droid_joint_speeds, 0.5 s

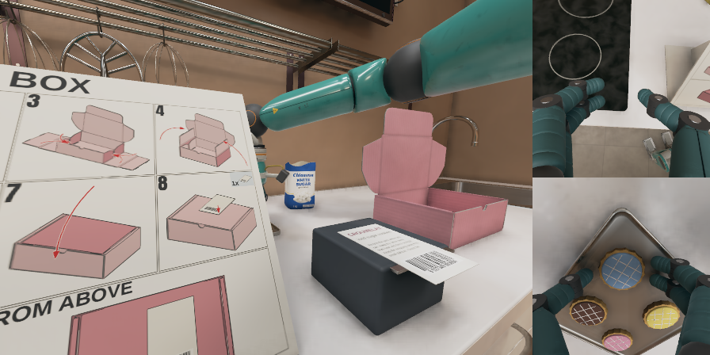R joints 85 74 -83 87 -82 77 96, 500 -362 927, 0 1 -100, -41 91 1, 65, tips 0 -41 141, 12 41 143, -12 41 143. L joints 132 112 -121 130 -93 45 -63, 441 329 1082, 61 -23 -76, -34 -94 1, 38, tips 0 28 145, 12 -27 146, -12 -27 147. Torso joints 482. Base. Head -46 8. Camera 172 -66 1097, 69 -71 -14, -72 -70 0

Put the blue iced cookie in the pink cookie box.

[-0.01, 0.00, 0.00, 0.00, -0.01, -0.01, 0.00, 0.55, 0.000, 0.013, -0.001, 0.000, -0.010, -0.001, 0.000, -0.009, -0.001, 0.00, 0.00, 0.00, 0.00, 0.00, 0.00, 0.00, 0.70, 0.000, 0.000, 0.000, 0.000, 0.000, 0.000, 0.000, 0.000, 0.000, -0.001, 0.000, 0.000, 0.000, 0.00, 0.00]
